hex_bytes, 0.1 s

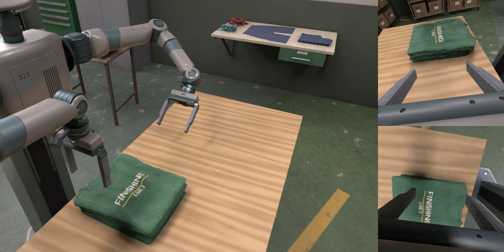R -308 629 629, 0 100 0, -90 0 44, 128. L -66 703 1014, -36 57 -74, -90 0 44, 128. Base. Camera 872, 1 57 82, 100 -1 0

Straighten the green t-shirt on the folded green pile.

done
